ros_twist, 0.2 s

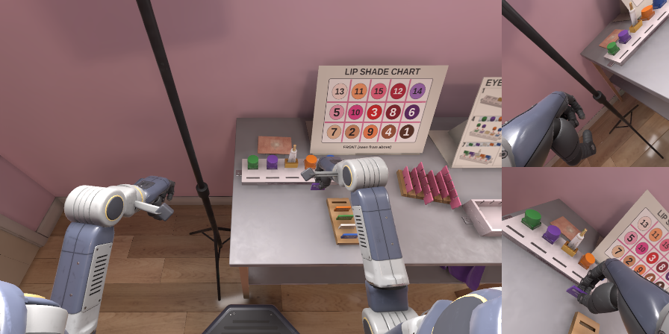R 489 -211 74, -1 0 -100, 100 1 -1, 0, tips 15 40 124, 23 55 126, 7 55 125, -10 43 56, -22 42 51. L 402 228 97, 0 0 -100, -98 20 0, 11, tips 17 -29 107, 17 -65 108, 6 -43 74, -10 -40 66, -22 -39 59. Base. Head 0 53. Camera 107 0 662, 61 0 -80, 0 -100 0

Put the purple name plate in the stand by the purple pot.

right_twist: {linear: {x: 0.088, y: 0.200, z: 0.003}, angular: {x: -0.01, y: 0.02, z: -0.05}}
right_gripper: {position: 0.000}
right_thumb: {thumb_x: 0.000, thumb_y: 0.000, thumb_z: 0.000}
right_index: {index_x: 0.000, index_y: 0.000, index_z: 0.000}
right_middle: {middle_x: 0.000, middle_y: 0.000, middle_z: 0.000}
right_ring: {ring_x: 0.000, ring_y: 0.000, ring_z: 0.000}
right_little: {little_x: 0.000, little_y: 0.000, little_z: 0.000}
left_twist: {linear: {x: 0.000, y: 0.000, z: 0.000}, angular: {x: 0.00, y: 0.00, z: 0.00}}
left_gripper: {position: 0.010}
left_thumb: {thumb_x: 0.000, thumb_y: 0.000, thumb_z: 0.000}
left_index: {index_x: 0.000, index_y: 0.000, index_z: 0.000}
left_middle: {middle_x: 0.000, middle_y: 0.000, middle_z: 0.000}
left_ring: {ring_x: 0.000, ring_y: 0.000, ring_z: 0.000}
left_little: {little_x: 0.000, little_y: 0.000, little_z: 0.000}
cmd_vel: {linear: {x: 0.000, y: 0.000}, angular: {z: 0.00}}
head: {pan: 0.00, tilt: 0.00}
